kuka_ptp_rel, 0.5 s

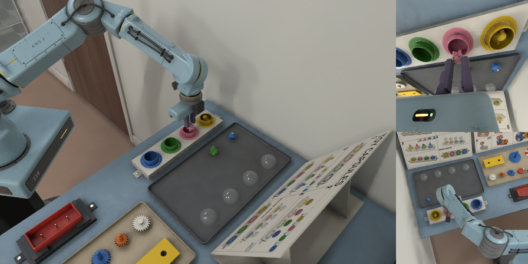R joints -50 65 -61 84 37 79 -7, 625 189 80, 0 -1 -100, 59 81 0, 16. Torso joints 512. Base. Camera 755 -503 742, -11 69 -71, 99 15 -1

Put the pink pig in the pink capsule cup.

PTP_REL {A1 -0.19, A2 1.99, A3 0.99, A4 0.81, A5 2.88, A6 -2.37, A7 -0.01}
GRIP(11.4)
SET_torso({t1 0.9})
